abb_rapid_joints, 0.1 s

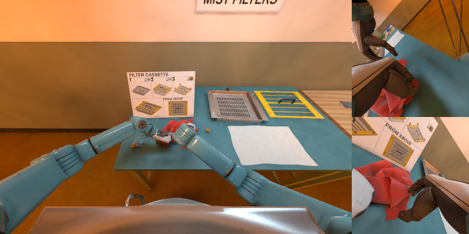R joints 25 6 -51 97 -16 -97 72, 438 -64 69, 1 -1 -100, 90 -44 1, 56, tips 15 11 124, 21 82 125, 4 82 125. L joints 42 26 -65 79 78 -56 -56, 412 62 15, 0 -1 -100, 1 100 0, 5, tips 15 -30 125, 21 -52 126, 4 -48 126. Torso joints 445. Base. Head 0 50. Camera 107 0 637, 64 0 -77, 0 -100 0
T_ROB_R: MoveAbsJ [24.7,5.6,-50.9,96.8,-15.9,-96.7,72.4], vmax, fine, tool0;
T_ROB_R: g_MoveTo 56.3;
T_ROB_R: Set_thumb [14.7,11.1,124.3];
T_ROB_R: Set_index [20.9,82.5,125.2];
T_ROB_R: Set_middle [4.1,82.3,124.8];
T_ROB_L: MoveAbsJ [42.2,26.0,-64.9,78.8,77.6,-55.7,-55.9], vmax, fine, tool0;
T_ROB_L: g_MoveTo 5.0;
T_ROB_L: Set_thumb [15.0,-30.3,124.8];
T_ROB_L: Set_index [21.0,-52.4,125.7];
T_ROB_L: Set_middle [4.4,-48.3,125.9];
Set_torso [444.7];
Set_base [0.0,0.0,0.0];
Set_head [0.0,49.9];

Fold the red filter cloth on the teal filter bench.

T_ROB_R: MoveAbsJ [24.7,5.6,-50.9,96.7,-15.8,-96.7,72.4], vmax, fine, tool0;
T_ROB_R: g_MoveTo 56.4;
T_ROB_R: Set_thumb [14.7,11.6,123.7];
T_ROB_R: Set_index [21.1,81.8,125.2];
T_ROB_R: Set_middle [4.1,82.5,124.9];
T_ROB_L: MoveAbsJ [41.8,25.9,-64.8,78.3,77.9,-55.4,-56.5], vmax, fine, tool0;
T_ROB_L: g_MoveTo 0.0;
T_ROB_L: Set_thumb [15.0,-37.1,124.0];
T_ROB_L: Set_index [21.0,-46.4,124.7];
T_ROB_L: Set_middle [4.4,-47.1,125.6];
Set_head [-0.1,49.9];
